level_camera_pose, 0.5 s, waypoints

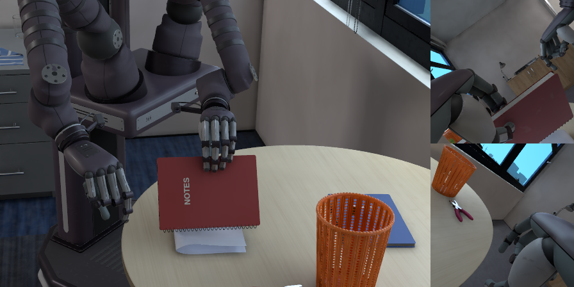R -165 718 1165, 24 94 -24, 67 -34 -66, 29, tips 15 10 140, 15 73 140, 6 35 80, -9 32 70, -22 32 63. L 12 701 1337, 2 72 -69, -2 69 72, 7, tips 15 -31 138, 20 -54 140, 4 -53 140, -12 -52 136, -27 -54 121. Camera 1589, 2 43 90, 100 -4 0
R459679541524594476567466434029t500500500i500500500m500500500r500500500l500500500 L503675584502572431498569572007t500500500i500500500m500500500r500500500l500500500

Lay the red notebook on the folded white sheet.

R459680541524594476567466434029 L502690590502570428498572570000t497484495i500512494m500503498r501505498
